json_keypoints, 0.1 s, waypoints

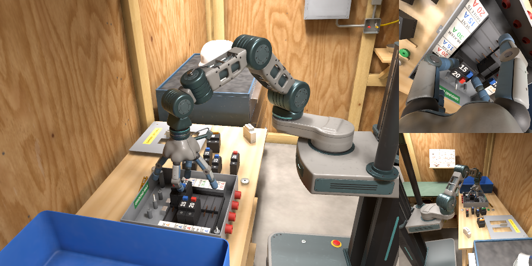R 545 261 95, 1 1 -100, 12 99 1, 46, tips 0 -32 156, 97 0 156, 0 33 157, -97 0 156. Base. Camera 331 1069 704, 17 -87 -47, -99 -16 -6
{"arm": {"points": [543.0, 260.3, 214.9, 540.5, 228.8, 94.6, 548.6, 293.8, 95.3], "thumb": [0.0, -31.9, 156.3], "index": [97.3, 0.0, 156.0], "middle": [0.0, 32.7, 156.7], "ring": [-97.4, 0.0, 156.1]}, "base": [0.0, 0.0, 0.000]}

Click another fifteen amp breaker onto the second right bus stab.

{"arm": {"points": [536.3, 239.1, 234.9, 533.5, 205.7, 114.6, 542.1, 274.3, 115.3], "thumb": [0.0, -34.9, 156.3], "index": [110.3, 0.0, 149.0], "middle": [0.0, 34.7, 156.7], "ring": [-110.4, 0.0, 149.1]}, "base": [-0.1, 0.0, 0.000]}
